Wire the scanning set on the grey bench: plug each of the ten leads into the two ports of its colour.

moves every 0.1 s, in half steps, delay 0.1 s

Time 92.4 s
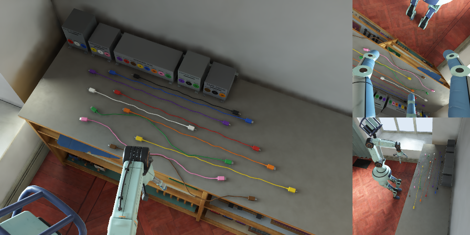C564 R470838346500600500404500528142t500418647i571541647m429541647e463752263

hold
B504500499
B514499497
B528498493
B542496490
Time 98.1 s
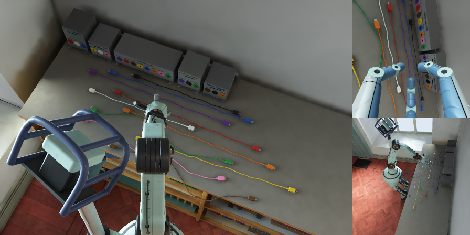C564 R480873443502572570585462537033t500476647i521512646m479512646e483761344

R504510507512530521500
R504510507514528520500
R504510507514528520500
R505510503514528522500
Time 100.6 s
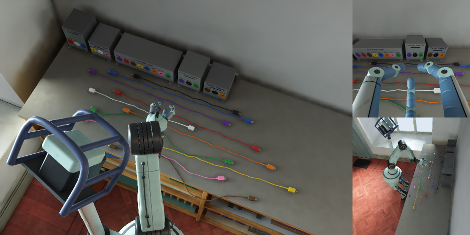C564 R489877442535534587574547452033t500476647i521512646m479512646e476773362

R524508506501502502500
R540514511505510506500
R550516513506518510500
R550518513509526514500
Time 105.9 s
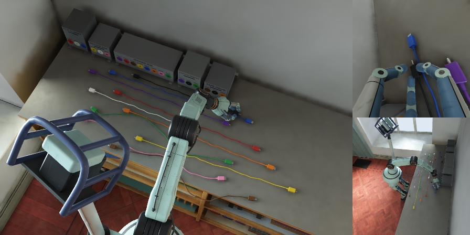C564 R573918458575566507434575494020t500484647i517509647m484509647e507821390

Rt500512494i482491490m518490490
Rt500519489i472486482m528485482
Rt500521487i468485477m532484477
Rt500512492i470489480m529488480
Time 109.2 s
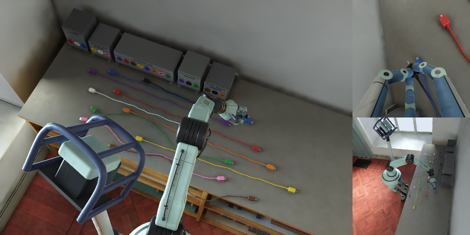C564 R580902444575566507434575494006t500497641i515502646m486503646e514802379

B501472500
Ri482498491 B501469500
Rm516495492 B500467500
Rt500499500i483498492 B500466500
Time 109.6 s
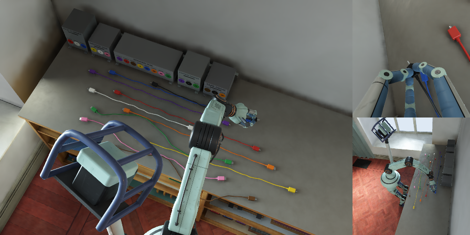C564 R592902440575566507434575494006t500497642i515502646m486503646e526802375

Rm515496492 B500464500
B500463501
Rt500501500i482498492m516496492 B501462501
Rt500502499i480497490m518495490 B501462500
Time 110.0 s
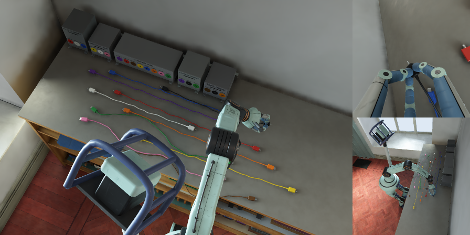C564 R606902434575566507434575494007t500496642i515502646m486503646e540802369

Rt500503499m519494490 B500461500
Rt500502499m518494490 B500461500
B501461501
Rm517495491 B501460501
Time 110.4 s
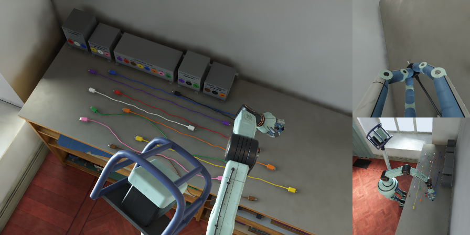C564 R622902428575566507434575494006t500497642i515502646m486503646e556802363

Ri481497490 B500461500
Rt500501500 B500462500
B500463500
Ri481497491 B500463501
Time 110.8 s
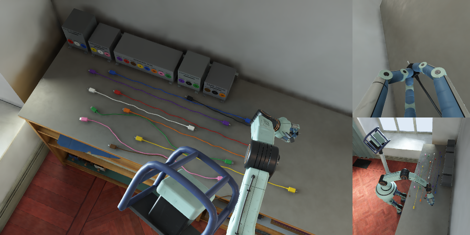C564 R638902422575566507434575494006t500496642i515502646m486503646e572802357

B501463501
Ri482498491m516496492 B501465500
Rt499500500 B500467500
B500469500
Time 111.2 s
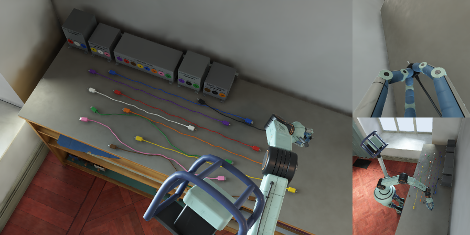C564 R652902417575566507434575494006t500497642i515502646m486503646e586802351

Ri483498492m515496493 B500471500
B500473500
Rm516496492 B500475500
B501477501
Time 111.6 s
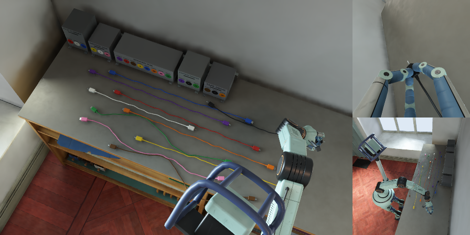C564 R664902412575566507434575494006t500496642i515502646m486503646e598802347

B501480501
B500483500
B500485500
B500488500
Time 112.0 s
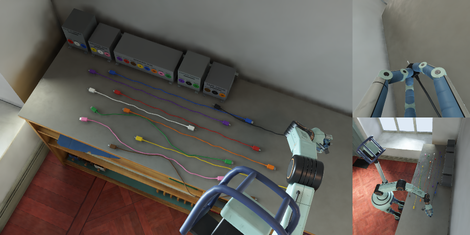C564 R671902410575566507434575494006t500496642i515502646m486503646e606802344

B500491500
B500495500
B500498500
hold
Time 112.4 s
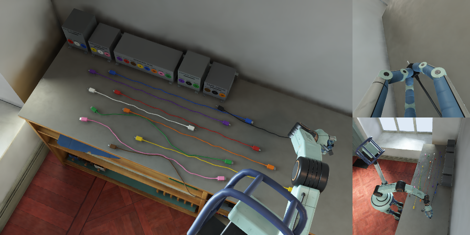C564 R675902408575566507434575494006t500496642i515502646m486503646e610802342

hold
hold
R494500502t500502499i479496489m519494490
R484500506t500511493i469490479m529488480
R468500511500496500500t500516489i463487471m535485472
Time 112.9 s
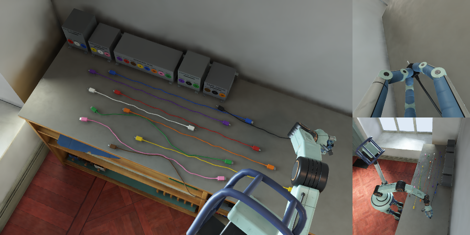C564 R674902409575566507434575494006t500496642i515502646m486503646e610802342

R453500518500492500500m535485471
R434498524502486499500i463487471
R418498529502480499500i463487470
R405498532502474499500
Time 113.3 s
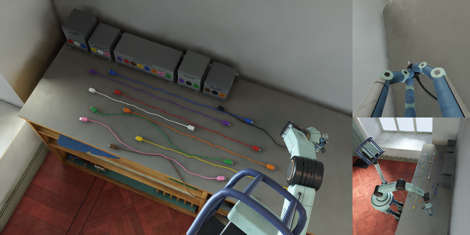C564 R664902412574566512435575490004t500498641i515502646m487502645e605801343

R403500534502472499500
R403500534502472499500t500513490
R403500534502470499500
R404498535502470499500
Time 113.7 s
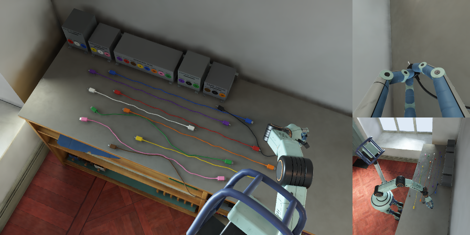C564 R644901420571564527439576478004t500498641i514502646m487502645e596798343

R404498535502472499500
R403500534500472500500
R403500534500470500500
R404498535502470499500
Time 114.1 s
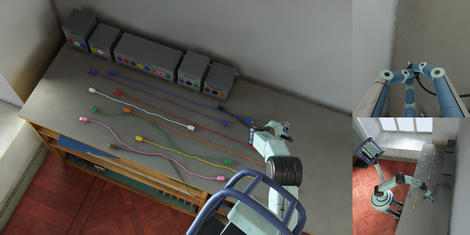C564 R622901428564564542446577466004t500499640i514502646m487502645e587797343

R403498536503470497500
R404500535502470499500
R404500535502470499500
R406498534503472500500
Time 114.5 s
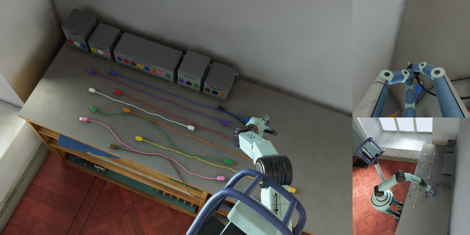C564 R601901436554562556456578456004t500499640i514502646m487502645e579798343

R403498536503470500500t500512492
R404498535502470499500
R404498535502470499500
R407498535502472499500
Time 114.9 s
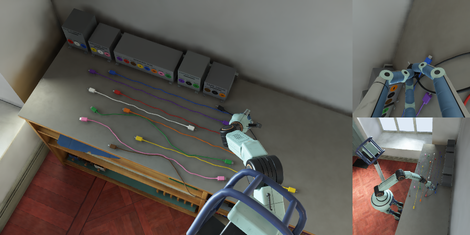C564 R580901444541561568467579449004t500499640i514502646m487502645e572800344

R404500535502470499500
R404498535503470500500m535486471
R406500537503470500500
R412506541502472499500
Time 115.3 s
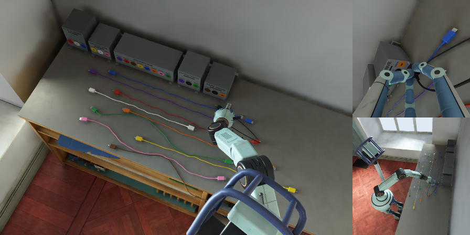C564 R559900452526560575480580443004t500499640i514502646m487502645e565804344

R420516548502474499500
R448526551502480499500
R479534546503486500500i462488469
R500530534
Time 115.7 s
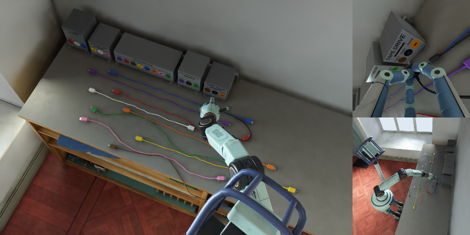C564 R542903462513559579491580441004t500499640i514502646m487503645e561814347

R505518519
R505508509
hold
hold
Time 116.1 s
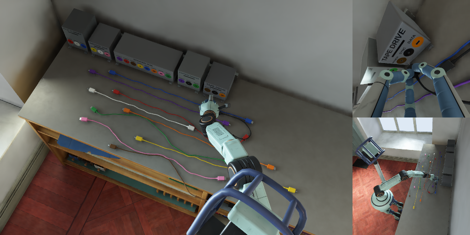C564 R542908467510559580492581442004t500499640i514502646m487503645e561821350

hold
R508502509498504507500
R515504518496508514500
R517508520494510518500
